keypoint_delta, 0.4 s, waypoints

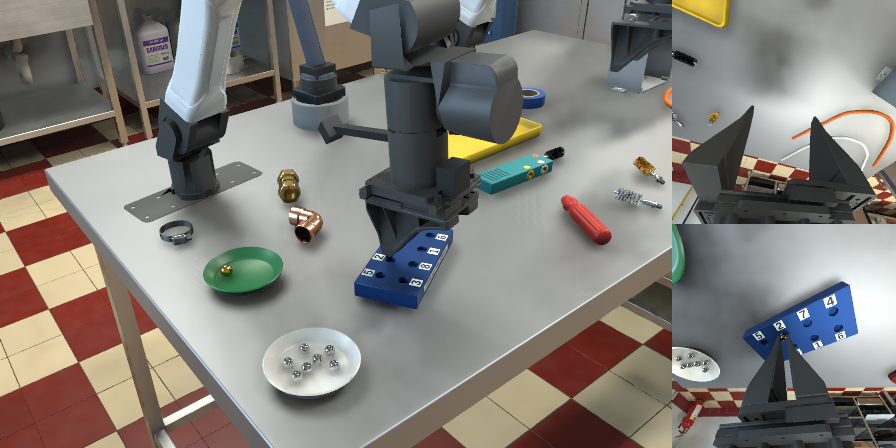R 40 374 586, 5 100 -5, 66 0 75, 8. L 437 301 981, 0 100 -3, 69 2 73, 75. Camera 413, -3 51 86, 100 5 0

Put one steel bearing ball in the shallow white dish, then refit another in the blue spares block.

R502509500504499506494499494 L500500500
